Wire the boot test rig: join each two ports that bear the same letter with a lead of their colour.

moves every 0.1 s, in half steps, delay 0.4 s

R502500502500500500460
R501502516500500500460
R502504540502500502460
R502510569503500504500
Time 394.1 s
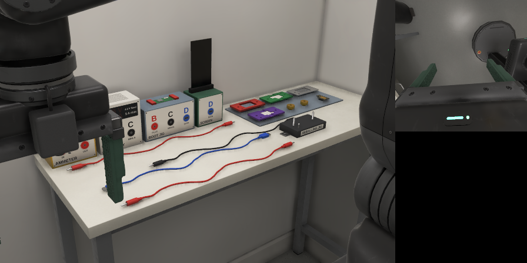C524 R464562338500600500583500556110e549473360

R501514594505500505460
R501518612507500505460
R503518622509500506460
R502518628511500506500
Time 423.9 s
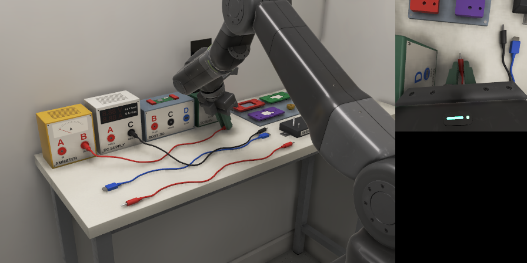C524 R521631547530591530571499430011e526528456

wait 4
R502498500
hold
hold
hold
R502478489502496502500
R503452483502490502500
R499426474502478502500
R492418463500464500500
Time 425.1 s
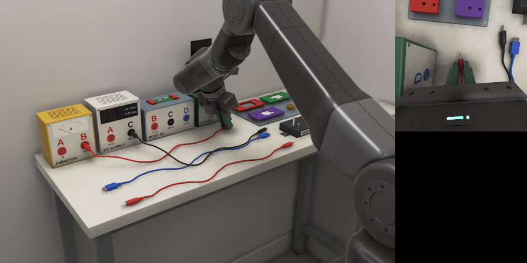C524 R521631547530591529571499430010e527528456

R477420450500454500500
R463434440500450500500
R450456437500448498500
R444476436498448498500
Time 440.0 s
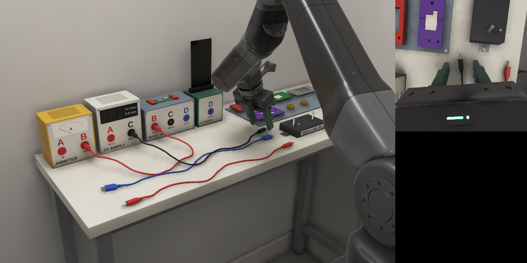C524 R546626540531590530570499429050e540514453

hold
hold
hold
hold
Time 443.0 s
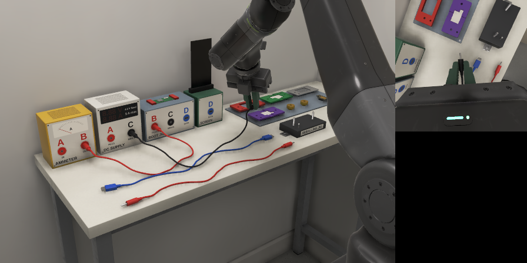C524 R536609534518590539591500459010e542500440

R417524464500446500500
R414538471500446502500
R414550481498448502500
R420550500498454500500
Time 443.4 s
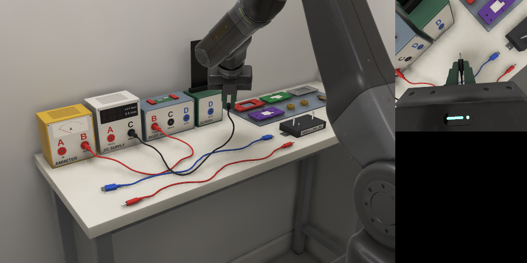C524 R518606525500590543600500499010e538495432

R430542519500462500500
R449526529500476500500
R470512531500490500500
R486502519
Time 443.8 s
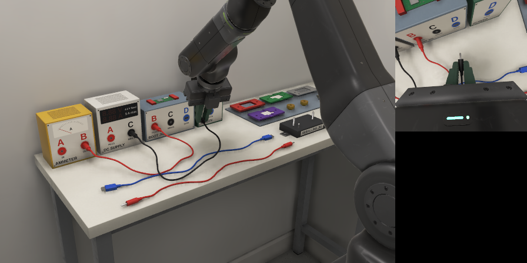C524 R499615519483590539592500539010e531499432

hold
hold
hold
hold
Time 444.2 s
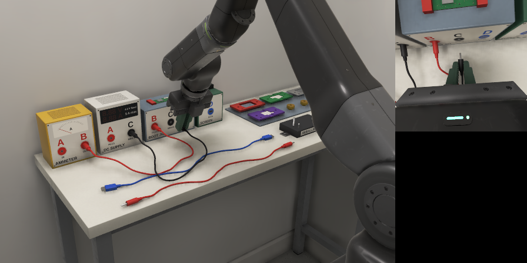C524 R487622525476591535583500556010e526507439

R498498502
R497500505
R495500507500498500500
R495500507
R495498507
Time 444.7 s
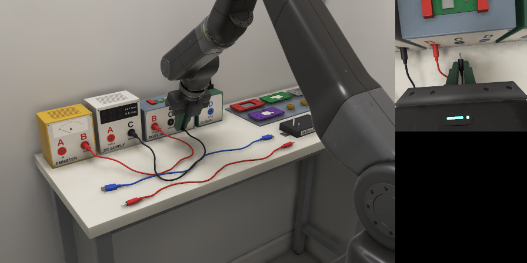C524 R486622526476590535583500556010e525508439

R495498507
R495498507
R495498507
R495498507
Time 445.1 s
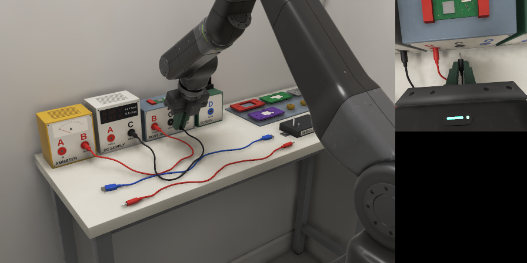C524 R485622527476590535582500557010e525509440

R495498507
R493498507
R493498507
R495498507
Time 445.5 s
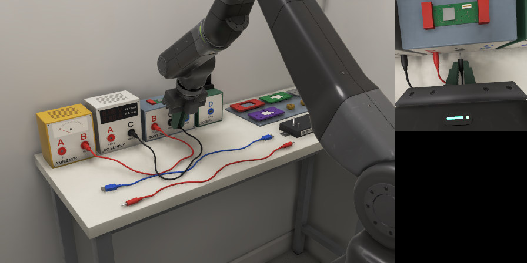C524 R484622529476591535582500557010e524511441

R493498507502500502500
R494498509
R492498510
R490498512
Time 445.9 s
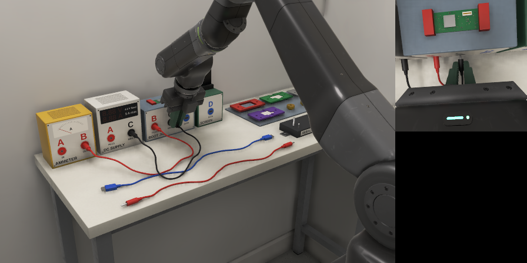C524 R483622531476591535582500557010e524512442

R490498512
R490498512
R489498515
hold
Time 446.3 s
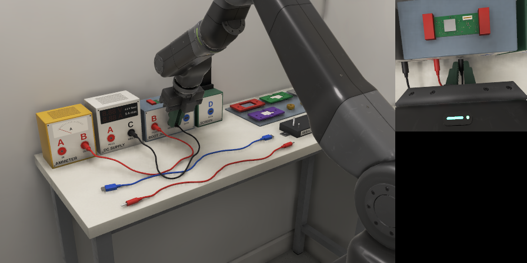C524 R482622532476591535582500557010e523513443

hold
R495498505
R501498496
R503498495
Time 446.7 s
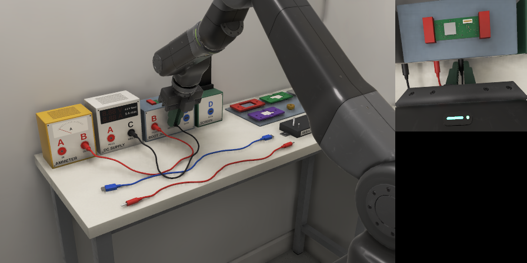C524 R481622533476591534582500557010e523515444

hold
hold
hold
R501498496500500500511
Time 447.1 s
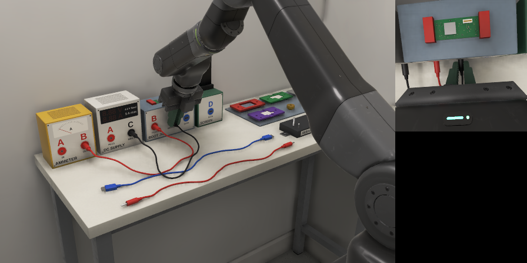C524 R481622533476590535582500557010e523514443

hold
hold
hold
R503494495
R513484483
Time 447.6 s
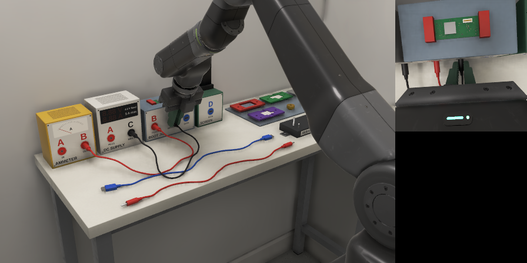C524 R481622533475590536582500557010e523513443

R524470466500502500500
R538460455500516500500
R551456453500532500505
R565460458500546500500
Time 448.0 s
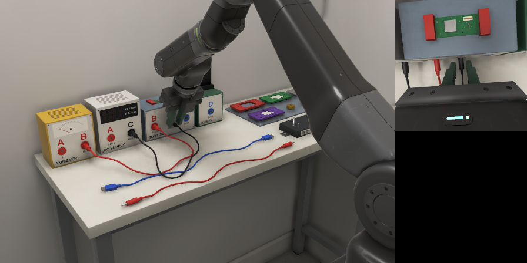C524 R482622532475590535582500557021e523513442

R577468470500556500500
R581478485500560498500
R579488498498560498500
R577496505498560500500
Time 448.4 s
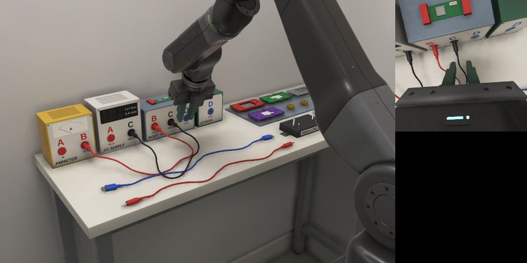C524 R492613523482590539591500542024e528502435

R578500510500560500500
R576502513500560500500
R574504513500560500500
R576508513500560500500
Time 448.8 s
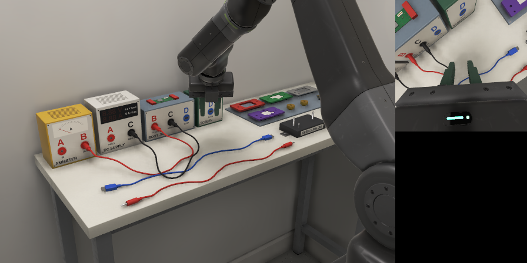C524 R509609520501591542600500498026e533496430

R578512512500560500500
R581522514500560500500
R581532514500556500500
R570534512500546498500
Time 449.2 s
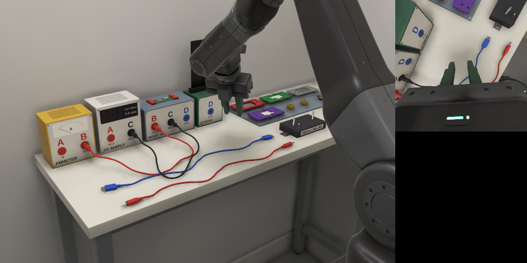C524 R526610524519591537589500454026e536498434

R553532509502532498500
R527520503502516500500
R508504498500506500500
hold
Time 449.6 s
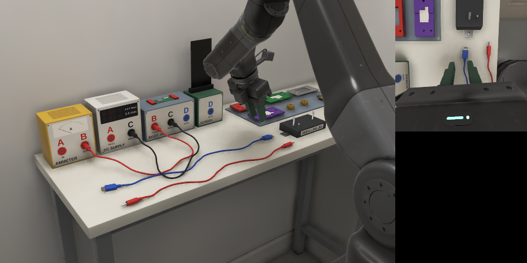C524 R543616527533591525560500420026e539503442

hold
R498514500
R498530500502498500500
R498538500
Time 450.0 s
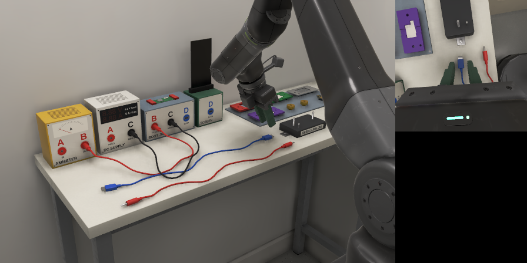C524 R549620528537591521551500414026e541507447

R500540498500498500500
R500532500
R502524498
R500510498
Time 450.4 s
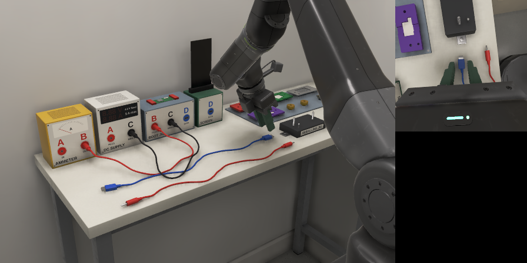C524 R548624528537590522551500414026e540509448

R500502498
hold
R500498498500500500473
hold
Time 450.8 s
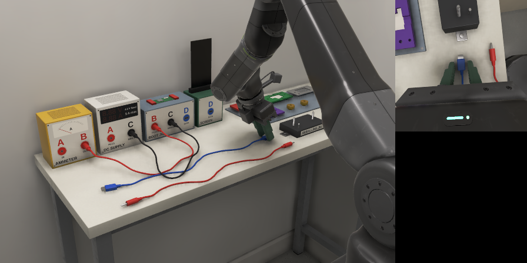C524 R548631529536591522552500415026e539513451

hold
hold
R502498498
hold
hold
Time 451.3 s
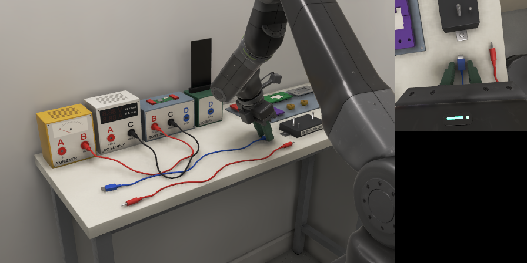C524 R548631529536591522552500415020e539514451

hold
R500480498500496500500
R497460496502488502500
R493450497502474502500
R487450499500460500500
R478456504500452498500
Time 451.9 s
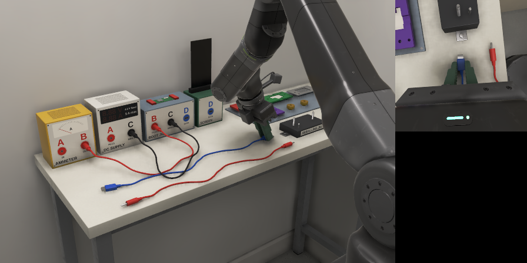C524 R548631529536591522552500415016e539514451

R471466508500448500500
R466478511500448500500
R462488512500450500500
R462496512500450500500
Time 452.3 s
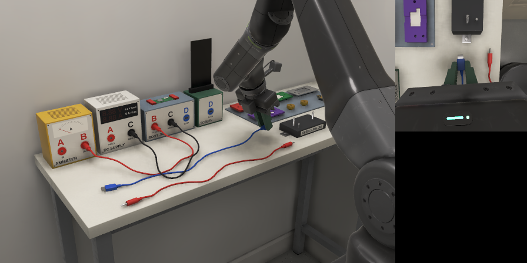C524 R547622529531591529567501426016e541506446

R462502512500448500500
R464504514500448500500
R464506514500448500500
R464506514500448500500
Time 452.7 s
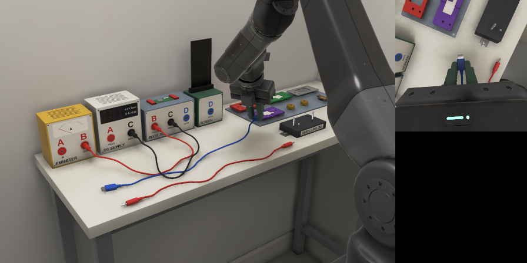C524 R539617531518591539591500458016e542502442

R462506516500448500500
R463508520500448500500
R462508522500448500500
R461508529500450500500
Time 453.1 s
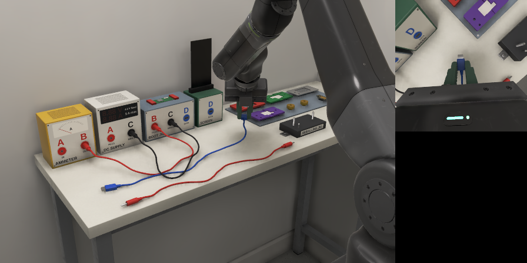C524 R531618534502591542600500497016e542503442

R463508530500456500500
R470506531500470500500
R479504527502486500500
R489502515502494500500
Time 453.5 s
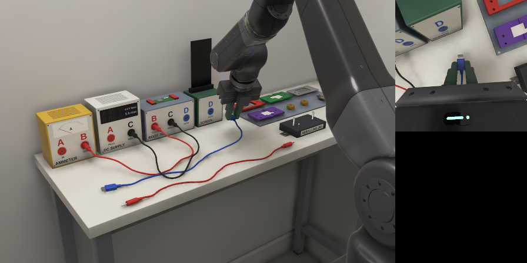C524 R523620539485591540593500535016e542506446

hold
hold
hold
R500498498
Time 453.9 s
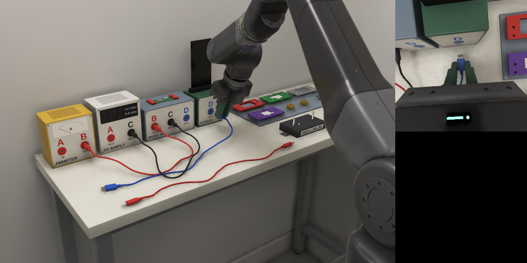C524 R516622546477591535583500556016e541513452

R498498502
R495496505
R493496506
R493496506
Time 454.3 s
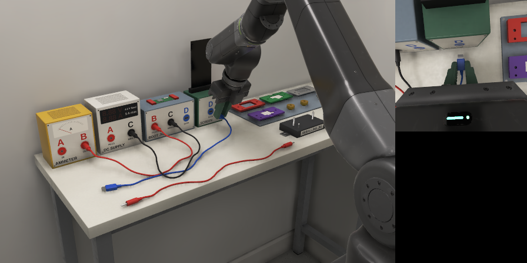C524 R515622547476590535582500557016e541513452

R495498507
R495500507
R495498507
R493496506
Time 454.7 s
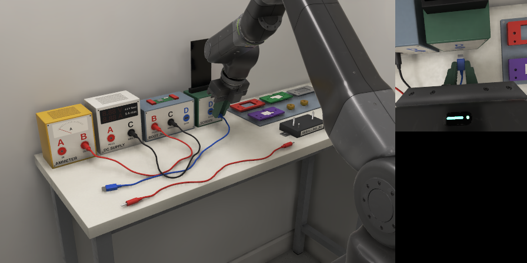C524 R514622548476590535582500557016e540514452

R493498506
R495498507
R495498507
R495498507
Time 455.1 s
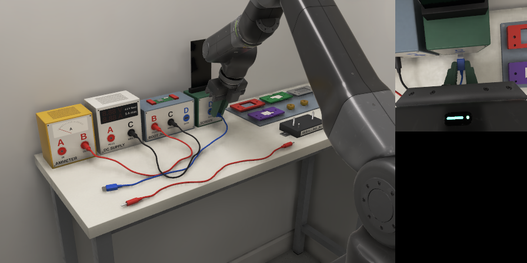C524 R513622550476591535582500557016e539516453

R493498507
R492498510
R490498512502500502500
R489498515
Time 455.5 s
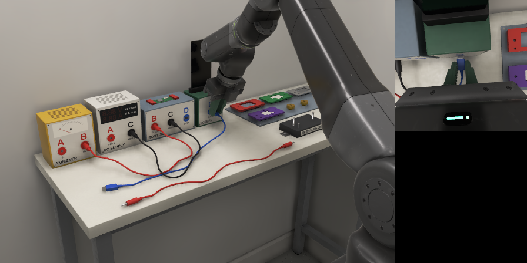C524 R512622552476591535582500557016e539517454

R489498517
R489498515
hold
R489498515
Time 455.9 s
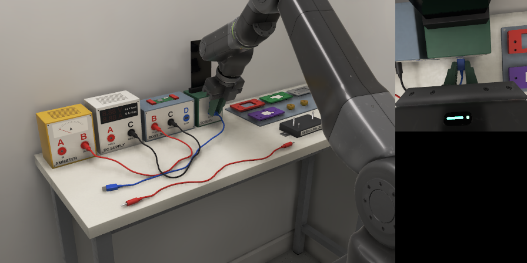C524 R511622553476591534582500557016e538519455

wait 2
R495498505
R502498498
R501498496
R501498496
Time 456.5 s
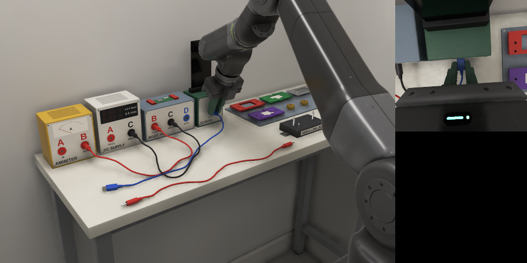C524 R511622553477591533582500557016e538520456

hold
hold
hold
R501498496500500500511
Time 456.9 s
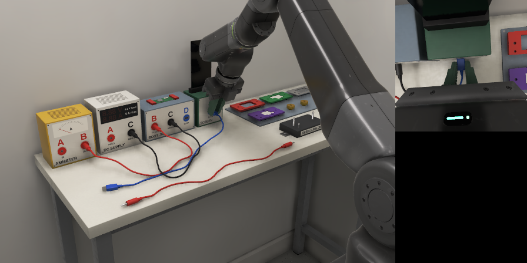C524 R511622553476590535582500557016e538518455

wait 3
R503494495
R510484481
R521470463500498500500
R526456437500490500500
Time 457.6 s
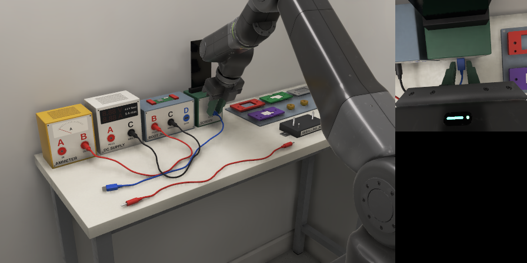C524 R511622553476590535582500557027e538518455

R519448416500482500500
R490454400498474500500
R457468392498466500500
R431484394500460498500
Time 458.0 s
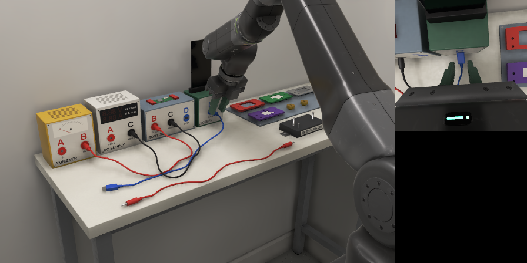C524 R514619549476590535582500557027e540513452

R416496401500456498500
R411502404498454500500
R411500406498454500500
R409498406498452500500
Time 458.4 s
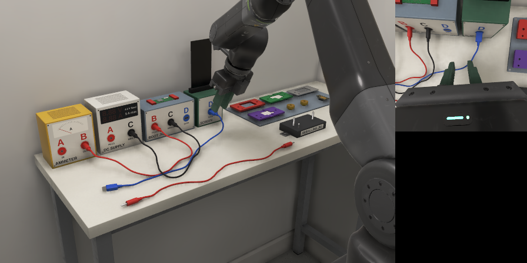C524 R512609528469590530570500572027e543499439

R409500406498452500500
R410500408500452500500
R411502406500454500500
R411506406498456502500
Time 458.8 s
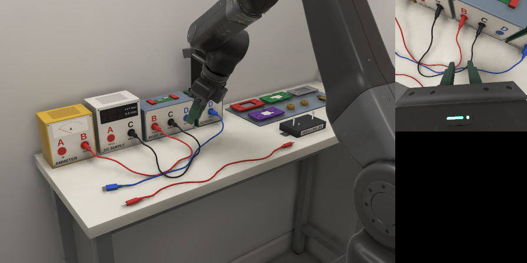C524 R493609507462591518541500591027e537494430

R414512410498458502500
R419522417500464500500
R427534423500470500500
R445538442500478500500
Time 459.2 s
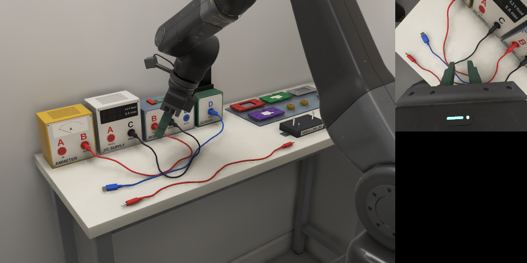C524 R473609486458591503506500600027e529493423

R465532460500486500500
R483518479
R496504493498498502500
hold
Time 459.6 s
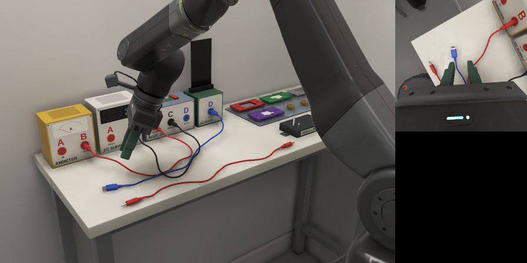C524 R454615468459591491478500597027e519497418

hold
hold
hold
hold
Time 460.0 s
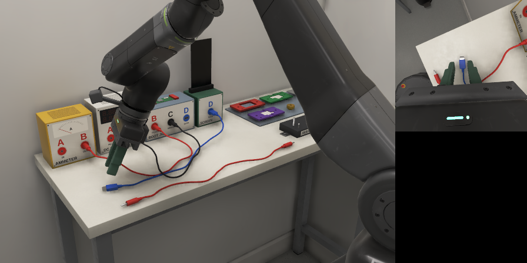C524 R449620462460591488471500596027e514499418

R502498502
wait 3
R502514500502500500500
R502530500
R502540500
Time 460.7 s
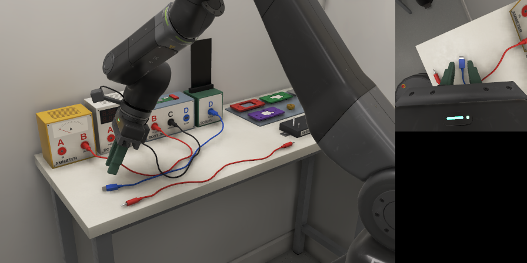C524 R449619463459591487471501596027e514500418

R502540500
R502534500
R502524498
hold
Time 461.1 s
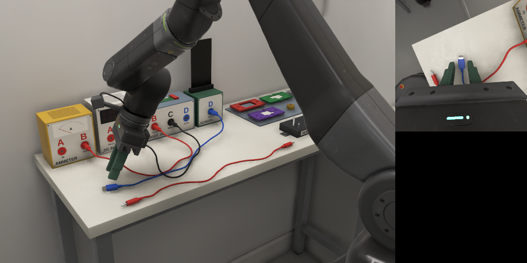C524 R449624463460591488471500596027e513501419

R502500500
R502498500500500500473
hold
hold
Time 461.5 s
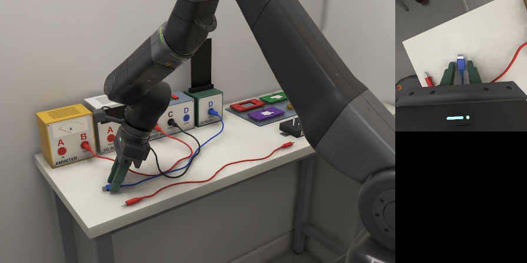C524 R449631462460591488471500596027e510505422

hold
hold
hold
hold
hold
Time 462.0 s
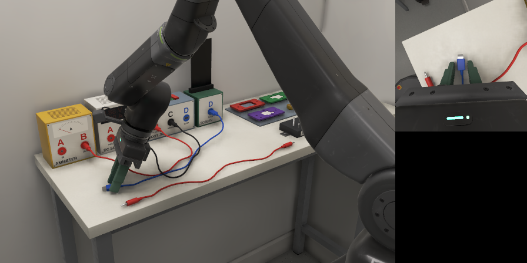C524 R449631463460591488471500596023e510506422

R504478501500502500500
R507454503500504500500
R511432506500512500500
R516420509500520500500
R529412523500526500500
R543412538500532500500
